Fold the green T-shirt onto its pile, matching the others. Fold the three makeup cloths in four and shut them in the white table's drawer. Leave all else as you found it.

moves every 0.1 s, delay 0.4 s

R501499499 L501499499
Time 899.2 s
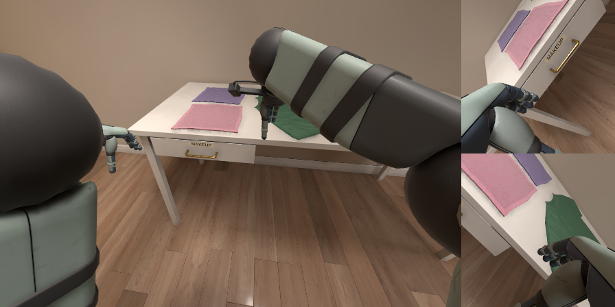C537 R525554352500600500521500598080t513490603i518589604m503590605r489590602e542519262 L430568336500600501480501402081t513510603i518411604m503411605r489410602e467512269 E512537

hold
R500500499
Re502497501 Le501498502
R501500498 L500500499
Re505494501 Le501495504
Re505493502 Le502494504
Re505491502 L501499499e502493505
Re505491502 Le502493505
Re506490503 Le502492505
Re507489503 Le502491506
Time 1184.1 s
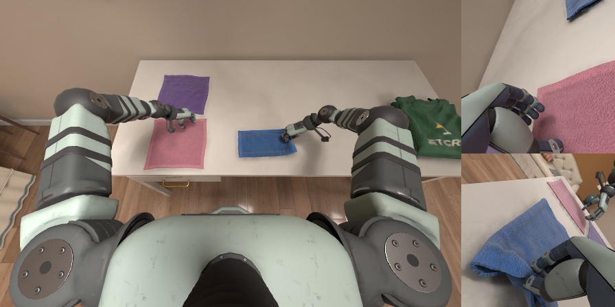C566 R569672346499600500400499495001t513533604i518547606m504546605r490539603e586576303 L447672367500600500424499435041t513487604i518434605m503434605r490434602e419572306 E500566

R480482498500500496500
R478484497500500496500
R476487497500500495500
R475489497500500495500
R475490498500500496500
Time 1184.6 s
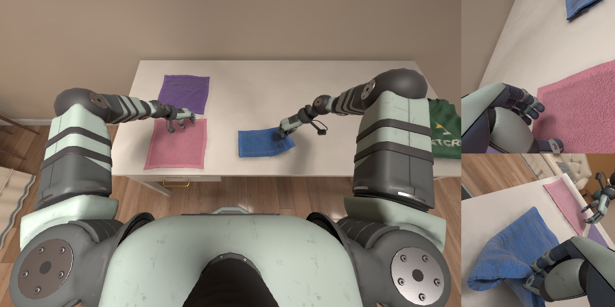C566 R561661345508600500400508495001t513533604i518547606m504546605r490539603e577558307 L448672367500600500424500435041t513487604i518434605m503434605r490434602e420572306 E500566

R474493498500500496500
R474496497500499496500
R473498497501500496500
R473500497501500495500
R474503497500500495500
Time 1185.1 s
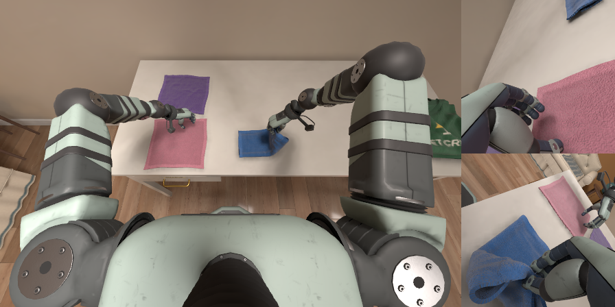C566 R548656345516599500401516496001t513533604i518547606m504546605r490539603e564548308 L448672367500600500424500435041t513487604i518434605m503434605r490434602e420572306 E500566

R473504498500500496500
R474507498500500496500
R478510498500500495500
R483510498501500496500
R488507498501500498500
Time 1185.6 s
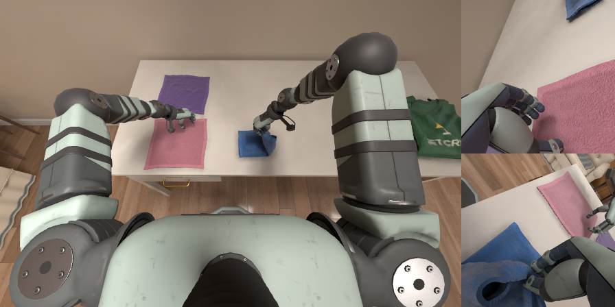C566 R533656344525597501403525495001t513534604i518547606m504546605r490539603e551546308 L448672367500600500424500435041t513487604i518434605m503434605r490434602e420572306 E500566

R494504498
hold
R501499499500500500500
R501499499
hold
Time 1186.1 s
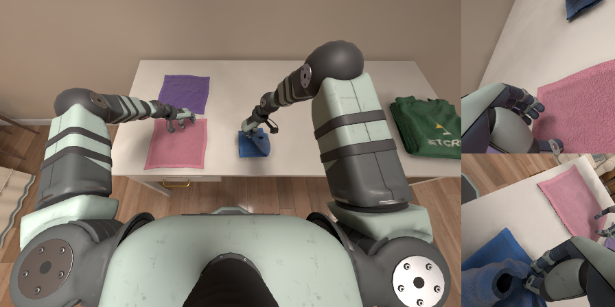C566 R525661343530595502405530495000t513534604i518547606m504546605r490539603e543550308 L448672367500600500424500435041t513487604i518434605m503434605r490434602e420572306 E500566

hold
hold
R498503499500500497500
R495506498500500495500
R491510497501500492500
R489514498501500490500e481514499
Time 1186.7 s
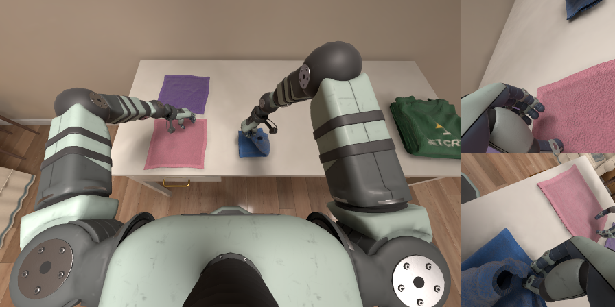C566 R525661343530595501405530495000t513534604i518547606m504546605r490539603e543550308 L448672367500600500424500435041t513487604i518434605m503434605r490434602e420572306 E500566

R488517499501500489500e484517499
R490518498500500488500e484521499
R492518498501500488500e483522498
R494518499501500488500e484524497
R496515499501500491500e488523498
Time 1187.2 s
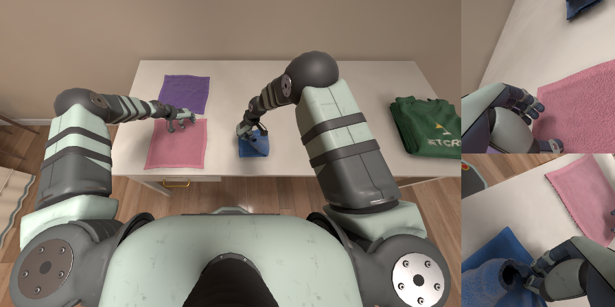C566 R520667343545589502411545496000t513534604i518547606m504546605r490539603e534555308 L448672367500600500424500435041t513487604i518434605m503434605r490434602e420572306 E500566

R497511498501500493500e492518498
R499505498e495511499
hold
hold
hold
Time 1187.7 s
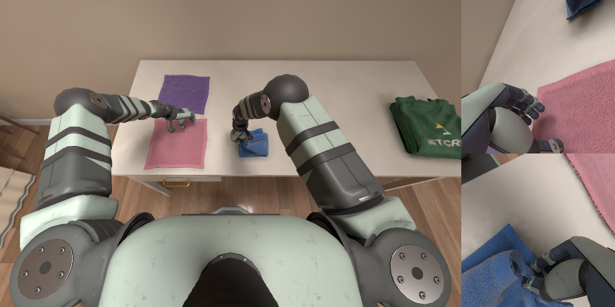C566 R517676343561579503421561496000t513534604i518547606m504546605r490539603e527565306 L448672367500600500424500435041t513487604i518434605m503434605r490434602e420571306 E500566

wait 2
R502499499
hold
R502500499
R502500499
hold
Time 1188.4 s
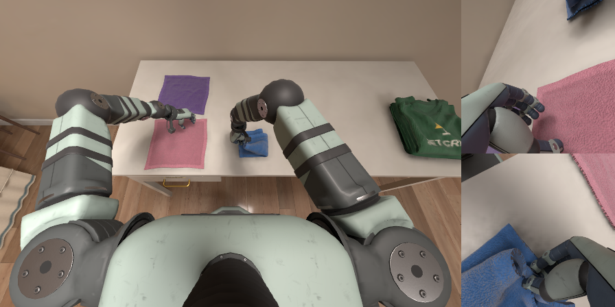C566 R517677343562579503421562496000t513534604i518547606m504546605r490539603e526566306 L448672367500600500424500435041t513487604i518434605m503434605r490434602e420572306 E500566

R501499499
hold
Rt503528485i499480491m500492496r499502500
R500499499t501512494i500494496m500501499r499507500
R499499498t500491499i500511499m500512500r499519500
R499499498t500484500i501516499m500515500r500520500e505504502
R499498498t500481500i500515499m500515500
R500498499t500487501i500508500m500507501r501508500
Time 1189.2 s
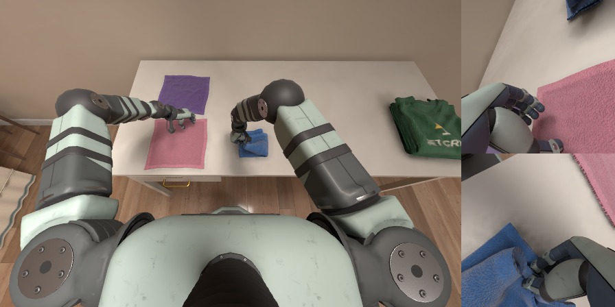C566 R517677343562579503421562497000t513533604i517547606m503546605r489540602e526566306 L448672367500600500424500435041t513487604i518434605m503434605r490434602e420572306 E500566

Rt500495500i500502500
R499499498m500499500e502504501
R499499498t500501500i500499500e505504502
R499499498
hold
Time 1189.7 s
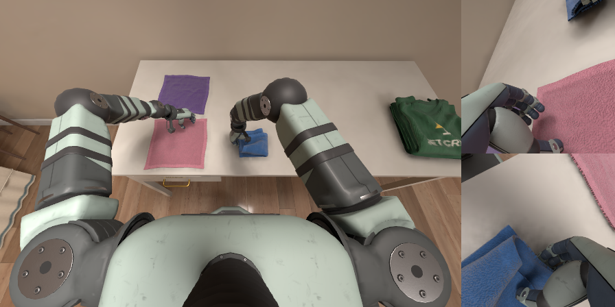C566 R516676343562579503421562497034t513516604i518563605m503563605r489561602e527566307 L448672367500600500424500435041t513487604i518434605m503434605r490434602e420572306 E500566

hold
R501499499
hold
hold
R496494498500500504500
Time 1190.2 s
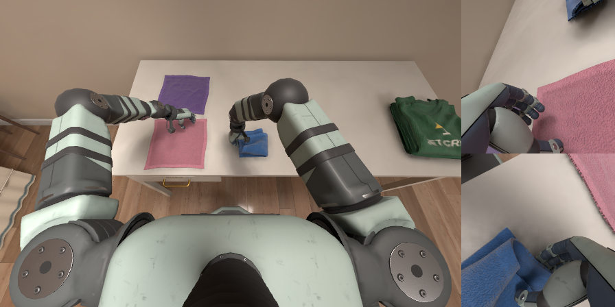C566 R516676343562579503421562497032t513517604i518562605m503561605r490562603e529566307 L448672367500600500424500435041t513487604i518434605m503434605r490434602e420572306 E500566

R492488497499500508500
R490482497500502511500
R490479498501505513500
R492481499501509512500
R495485501501512511500
R496487502501513511500
R497486501502513511500
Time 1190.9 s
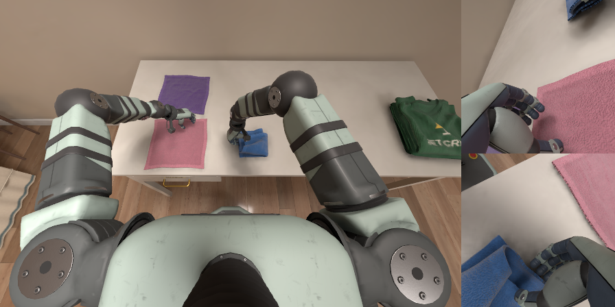C566 R511671342551586502414551498032t513517604i518562605m503561605r490562603e535559308 L448672367500600500424500435041t513487604i518434605m503434605r490434602e420572306 E500566

R498486501502513511500
R498486502501512510500e523496501
R499488502501510508500e520499501
R500491501501507506500
R500495500501504504500
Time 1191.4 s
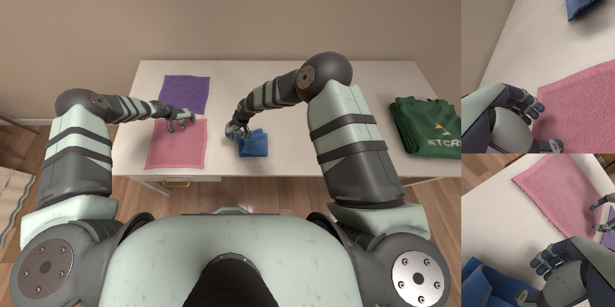C566 R508663343532595495407532520032t513517604i518562605m503561605r490562603e546553310 L448672367500600500424500435041t513487604i518434605m503434605r490434602e420572306 E500566

hold
hold
hold
hold
hold
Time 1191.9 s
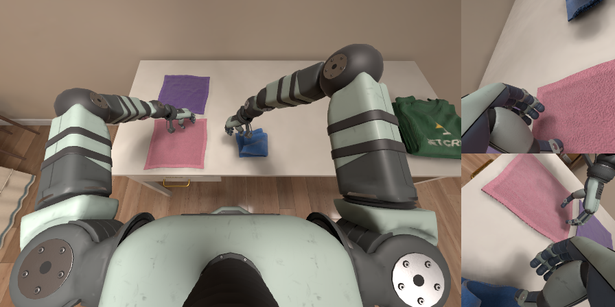C566 R506659344519598493408520533032t513517604i518562605m503561605r490562603e553551310 L448672367500600500424500435041t513487604i518434605m503434605r490434602e420572306 E500566

R501500498
hold
R501500499
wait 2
B500503500
B501510500
B502520500
R497499499500500499500 B503531500
B504540500
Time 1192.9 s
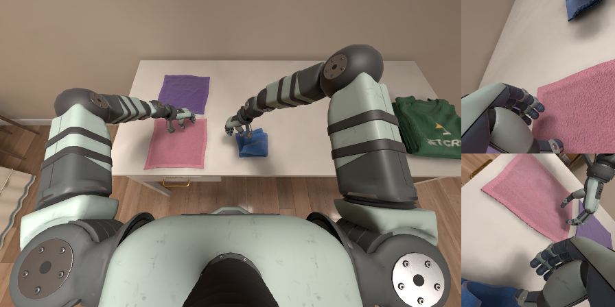C566 R506659344519598493408521533032t513517604i518562605m503561605r490562603e553552310 L448672367500600500424500435041t513487604i518434605m503434605r490434602e420572306 E500566

B505548500
B506553500
B506557500
B506558500
B506558501
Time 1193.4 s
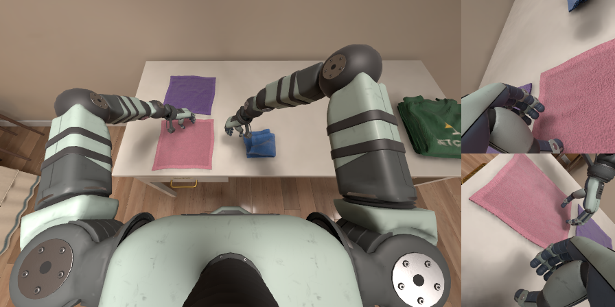C566 R506659344520598493408521533032t513517604i518562605m503561605r490562603e549552310 L447672367500600500424499435041t513487604i518434605m503434605r490434602e416572306 E500566

B506554501
B505550500
B505543500
B504535500
B503526500
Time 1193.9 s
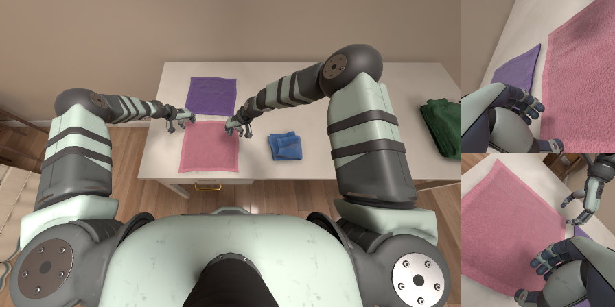C566 R506659344520598493408521533032t513517604i518562605m503561605r490562603e550551310 L448672367500600500424500435041t513487604i518434605m503434605r490434602e417572306 E500566

B501515500
hold
hold
hold
hold
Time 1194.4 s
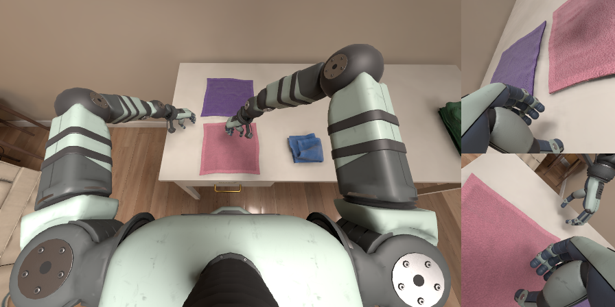C566 R507659344520598493408521533032t513517604i518562605m503561605r490562603e554551310 L449672367500600500424500435041t513487604i518434605m503434605r490434602e421572306 E500566

R498500499
hold
hold
hold
hold
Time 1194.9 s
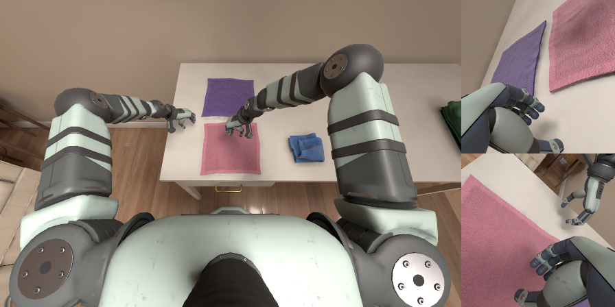C566 R506659344520598493408521533032t513517604i518562605m503561605r490562603e552551310 L448672367500600500424500435041t513487604i518434605m503434605r490434602e420572306 E500566

R505500502500504501500t500497500i500503500m500503500r500503500 L505498499500498500500t500499500i500501500m500501500r500501500
R507501507501508501500 L508498500500495500500t500495500i500502501
R511502511502512501500 L511498501500492501500t500499500i500501500
R514502514502516502500 L513498501500489501500t500496500i500502500m500501500
R515502515502517503500 L515498501499488501500t500502500i500501500
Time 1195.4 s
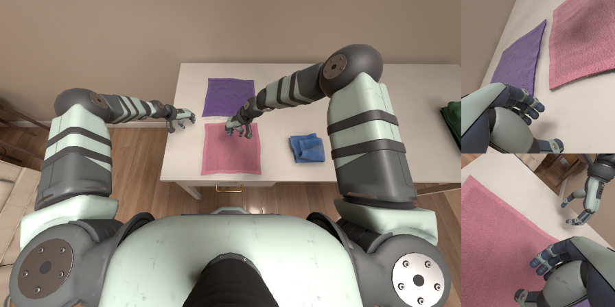C566 R506659344520598493408521534032t513517604i518562605m503562605r490562603e554552310 L448672367500600500424500435041t513487604i518434605m503434605r490434602e420572306 E500566

R514503514502517502500 L515498501499488501500i500500501
R514504513502518502500 L514498501500488501500t500502500i500499500
R513504513502517502500 L513498501500489500500
R512504512502517502500 L513499501499489500500
R511505511502517502500 L511499501499488501500
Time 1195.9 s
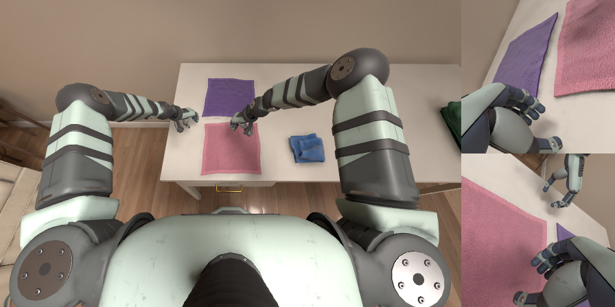C566 R513660351514599491420517557038t513514604i518565605m503564605r490565603e559554310 L454671368499600498437498422036t513485604i518436605m503435605r490435602e424569308 E500566

R510505511502517502500 L511499500500488501500
R510505511502518502500 L511499500500488501500
R511507511502518502500 L512499500500488501500
R512509513502517501500 L513500500499487500500
R512512513502517501500 L514503500499486500500
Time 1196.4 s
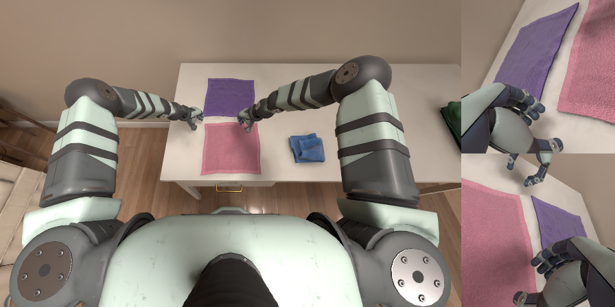C566 R519663358507599491442512581038t513514604i518565605m503564605r490565603e562558310 L461671369499600497456497410038t513486604i518435605m503435605r490435602e429567309 E500566

R511514514502517501500 L513505501500485501500
R510517513502518500500 L513506501500485501500
R509517510501517500500 L512507500499485500500
R506514507501514500500 L508506500499488500500
R504510504501510500500 L504504499500492501500
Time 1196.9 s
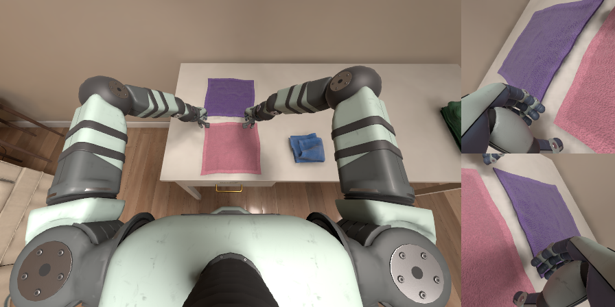C566 R525669366502600493472507596038t513514604i518565605m503564605r490565603e561566311 L468672370499600496480496402038t513486604i518435605m503435605r490435602e437569311 E500566

R501505501 L503501499500495500500
L501500498500498500500
hold
hold
hold
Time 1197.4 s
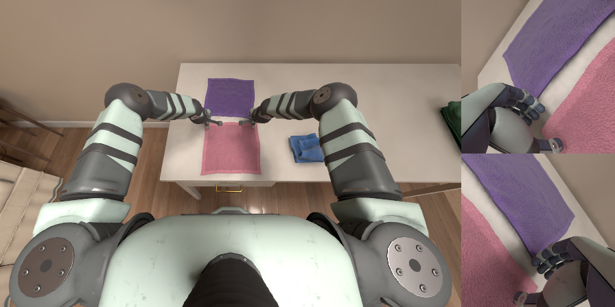C566 R528677371500600494497506600038t513514604i518565605m503564605r490565603e557574311 L472676370500600495502495400038t513486604i518435605m503435605r490435602e443573311 E500566

hold
hold
R499498499
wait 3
R501501499 L500501500
R501503499 L500503500
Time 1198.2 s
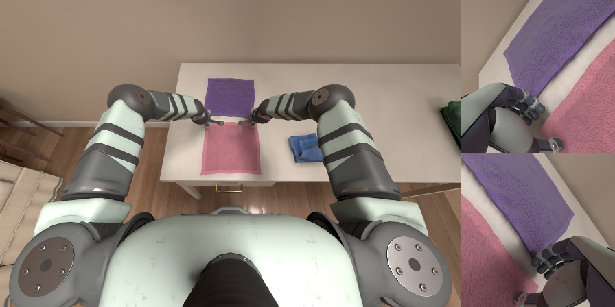C566 R528677371500600495497505600038t513514604i518565605m503564605r490565603e557574311 L473676370500600495502495400038t513486604i518435605m503435605r490435602e444574311 E500566

R501506499 L500506500
R500507500 L499507501
R500508500 L499508501
R501508500 L500507500
R501506500 L500505500
R500503499 L500504500
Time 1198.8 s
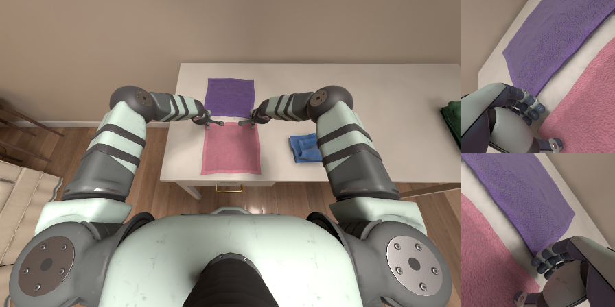C566 R528679371500600495497505600038t513514604i518565605m503564605r490565603e556576311 L473678371500600494502494400038t513486604i518435605m503435605r490435602e445576311 E500566

R500501499
hold
R500501499
Rt500500501 Li500499501
Rt500502500i500499500m500499500r500498500 L500502498t500498500i500500501m500501500r500502500
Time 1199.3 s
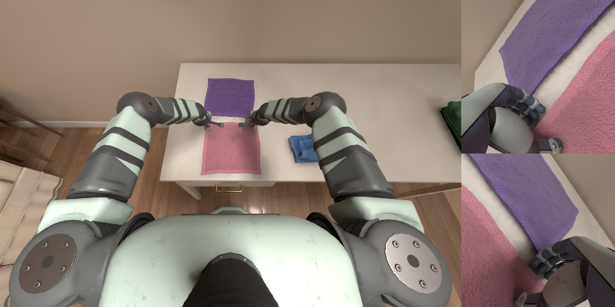C566 R528682372500600495497505600038t513514604i518565605m503564605r490565603e555579311 L472681372500600495502495400038t513486604i517436605m503436605r490435602e446579311 E500566

R500501497t500505500i500496500m500496500r500494500 L500502497t500495500i500504500m500504500r500505500
Rt500505500 L499502496i500505500r500505500
R500501496t500505500i500496500m500496500r500494500 L499502495t500495500m500504500r500505500
R500501495t500504500i500496500m500496500r500494500 L500502494t500496500i500505500m500504500r500505500
R501501495t500504500i500496500m500496500r500494500 L500502494t500496500i500505500m500504500r500505500
R501501495t500504500i500496500m500496500r500494500 L500502494t500496500i500505500m500504500r500505500
R500501495500501500500t500504500i500496500m500496500r500494500 Lt500496500i500506500m500504500r500505500
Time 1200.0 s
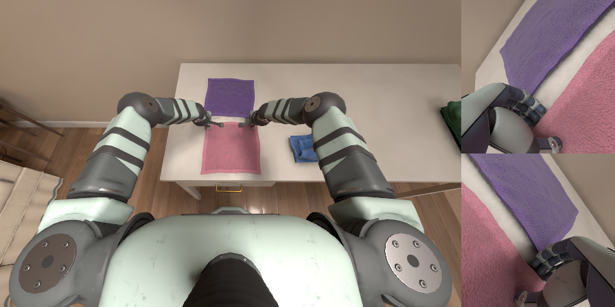C566 R528682372500600495497505600032t513517604i518563605m503561605r490559603e556579311 L472681372500600495502495400032t513483604i517438605m503439605r490439602e445579311 E500566

R500501496t500504500i500496500m500496500r500494500 L499502495t500496500i500506500m500504500r500505500
R500501496t500504500i500496500m500496500r500494499 L499502494t500496500i500506500m500505500r500506500
R501501496t500504500i500496500m500496500r500494499 L499502494t500496500i500507500m500505500r500506500
R501501496t500504500i500496500m500496500r500494500 L500502495t500496500i500507499m500505500r500506500
R500501496t500504500i500495500m500495500r500495500 L500502495t500496500i500507499m500505500r500506500
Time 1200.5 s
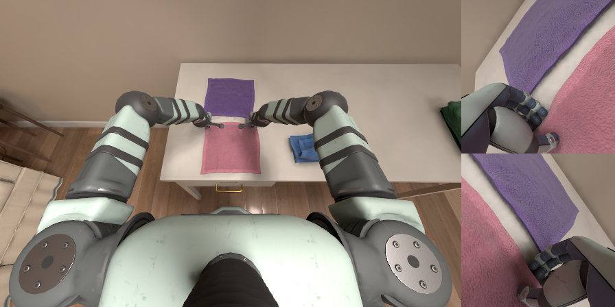C566 R528682370500600495498505600021t512523604i518557605m503555605r490551603e556578311 L473681371500600495502495400021t512478604i517443606m503445605r490447602e445578311 E500566

Rt500504500i500495500m500495500r500495500 Lt500496500i500507499m500505500r500506500
Rt500504500i500495500m500495500r500495500 Lt500496500i500505500m500505500r500506500
R501501498t500505500i500495500m500495500 Lt500496500i500505500m500505500r500506499
Rt500505500i500494500m500494500 Lt500495500i500506499m500506499
Rt500506500i500494500m500493500 Lt500499499i500507498m500507499
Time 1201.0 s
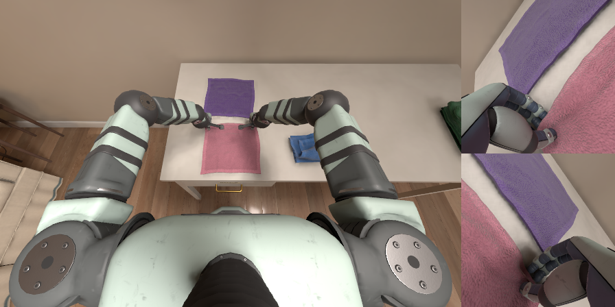C566 R528682369500600495498505600010t512528604i518552605m503549605r489542602e557578311 L473681369500600495502495400007t512472604i517452605m503452605r490455603e445578311 E500566

Rt500502499i500493499m501492499 Lt500499499i500507498m500507499
Ri500492498m501492498 Lt501489497i499506498m500504498
Rt501513497m501494497 Lt502475491i498512495m501506496
Rt502527491i498488495m501492495 L499502497t504464483i498518491m501509494
Rt504538482i498482491m501489493 Lt504463481i499519490m501510494
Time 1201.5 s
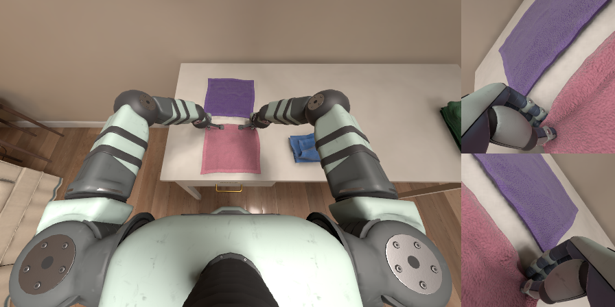C566 R528682369500600495498505600004t512528606i518546606m503545607r489538602e557577311 L473681369500600495502495400004t513472605i518456606m503456607r489462602e445578311 E500566

Rt505539479i498479489m501487492
Li499520490
hold
hold
R501496498e504500500 L499496498501500500500t504465481i498521489
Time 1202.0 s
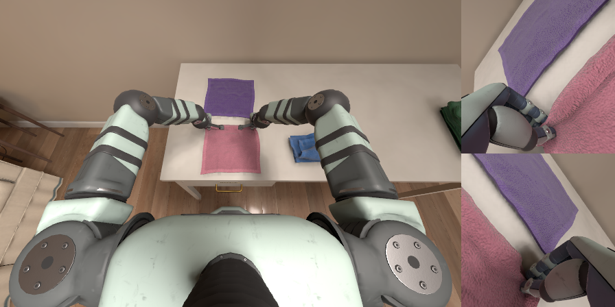C566 R528682369500600495498505600001t512530606i516544606m503544607r489538602e557578312 L473681369500600495502495400000t513470605i517457606m502459605r489462602e445578311 E500566

R500488497501500500500 L499488497e493493501
R501479496503500500500 L499478495503500500500
R500472492504500500500 L500471491504500500500m503509495
R500469487504500500500 L500469487504500500500
R500471483503500500500 L500471484503500500500t504465481
R501475482503500500500 L500475482503500500500
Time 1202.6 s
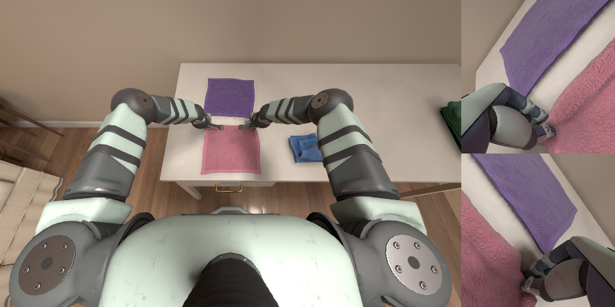C566 R528679368500600496498504600001t513530606i518544606m503544607r489538602e560573311 L473678368500600496502496400000t513469605i518457606m502459605r489462602e441573310 E500566

R501478480503500500500 L500478480503500500500
R501479476503500500500 L500480477503500501500
R500482474503500500500 L500482474503500501500
R500486472503500500500 L500485472504500500500
R500489470503500500500 L500489471504500500500
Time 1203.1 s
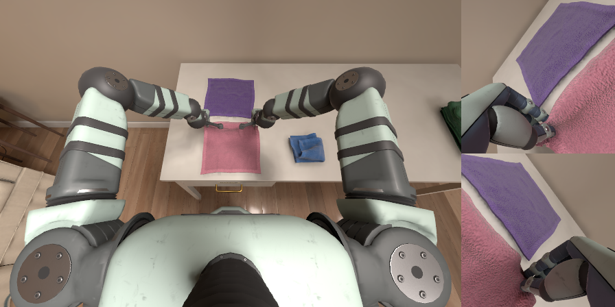C566 R529664361499600503498497600001t513530605i518544606m503544607r489538602e566559310 L472663361500600503502503400000t513469605i518457606m502459605r489462602e436560310 E500566

R501493469504500500500e504498499 L500493470503500500500
R501497469504500500500e502502500 L500496470503500500500
R501502469503500500500e497507502 L500500469503500500500
R500505470503500499500e494512503 L500504469503500501500
R500508471503500499500e491517504 L499508470503500501500e512519505
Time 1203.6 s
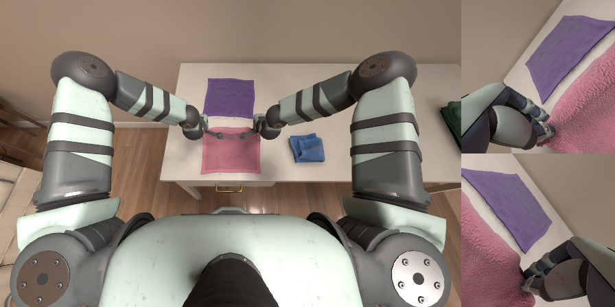C566 R529656345499599510498490599001t513531605i518544606m503544607r489538602e569553309 L473655345500600510502510401000t513469605i518456606m502459605r489462602e435553309 E500566

R501512471503500500500 L499512471504500500500
R500516472503500500500 L499516473504500500500
R500519475503501500500 L500519475503500501500e531533503
R500522479504501500500 L500522478503500501500e540533498
R501524481504500500500 L500524482504500500500e548531494
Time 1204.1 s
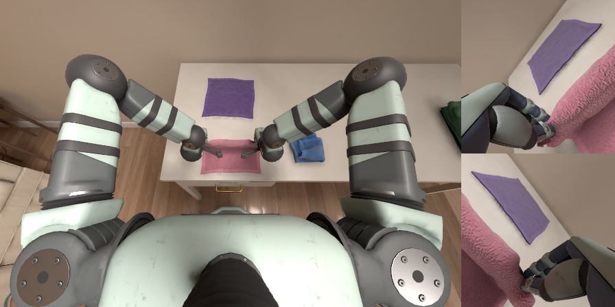C566 R529658331499599516498484599001t513531605i518544606m503544607r489538602e565561311 L472657331500599515502515401000t513469605i518456606m502459605r489462602e440561311 E500566

R501526484504500500500 L500526485504499500500e555530487
R501526489504500499500e501533492 L500526489504499500500e551527484
R500522493503500499500e494515496 L500522493504500500500e533523486
R499516496502500500500e490503499 L499516496e514516490
R499508498501500500500e492498501 L497509498501499500500
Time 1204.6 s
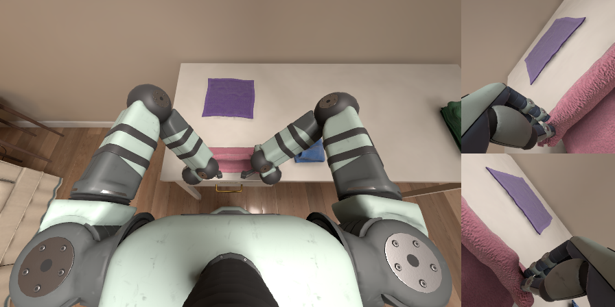C566 R529670320499598522498478598000t513531605i518544606m503544607r489538602e564587309 L473669319500598521501521402000t513469605i518456606m502459605r489462602e464578309 E500566

Re495497500
hold
R500500498
hold
hold
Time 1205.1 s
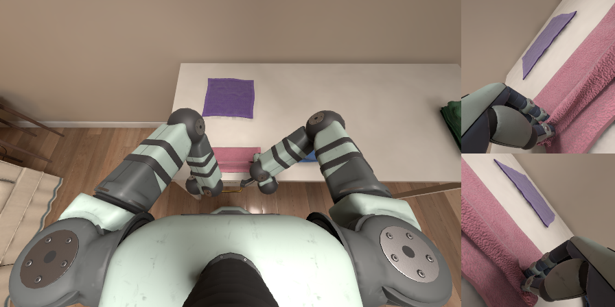C566 R529679318499597526498474597000t513531605i518544606m503544607r489538602e562591308 L473678318500597526502526403000t513469605i518456606m502459605r489462602e473586305 E500566

R499499497498500500500t504536480i498479489 L499499498498501500500r500499500
R499499495496500500500t502525488i499488494m501495495r499507501 L499499496496501500500t502477489i499512495m502502498r499493502
R499499495496500499500t500501497i500508500m500510498r499516501 L499500495496501500500t500500498i500490501m501487501r498481502
R500500495496499499500t499484499i499519500m501517499r499525500 L499499495496501500500t499516500i499481500m501479501r499477501e491488506
R500499495495499500500t499479500i499518499m501520499r500519500 L500499495495501500500t499520500i499478499m501479500r500480499e486486507
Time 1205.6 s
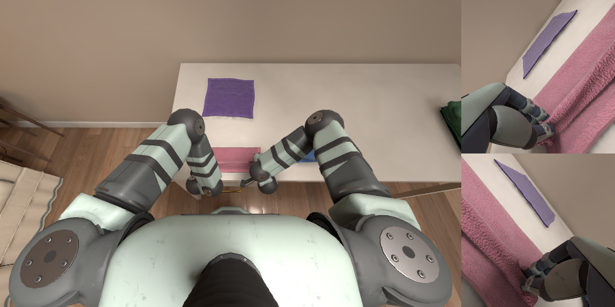C566 R529679318499597525498475597000t513531605i518544606m503544607r489538602e560590308 L473678318500597525502525403000t513469605i518456606m502459605r489462602e472585305 E500566

R499498496495500500500t499476500i498518498m501515500r501509499 L500499495495501500500t499521500i498483497m501484499r502489499e490485506
R498498496495500500500t500487500i500508499m500507500r501506499 L500499496495501500500t500509500i499493499m501493500r501494499e491485504
R499499495495499500500t500497500i500502500r501504499 L500498496496501500500m500498500e491487504
R500499495496499500500t500502500 L500498495496501500500t500499500e492488504
R499499495496500500500 L501499495495501500500i500501500r500499500e493487503
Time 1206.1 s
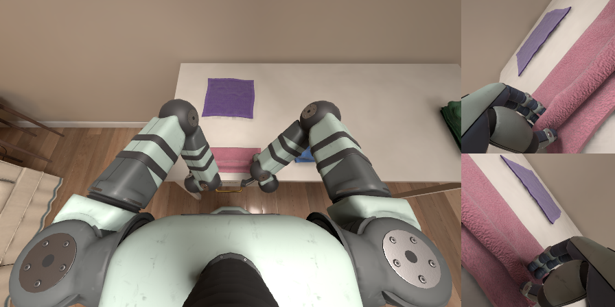C566 R529679316499599517497483598031t513518604i518561606m504562605r488561603e554582311 L472678316500599517500517401032t513482605i518438606m503438605r488438603e468579308 E500566

R499499496495500500500t500502500 L501499495495502500500e492487502
R499499496496499500500 L500499495496501499500e491490502
R499498497498499500500 L500499497
L500500498499500500500
hold
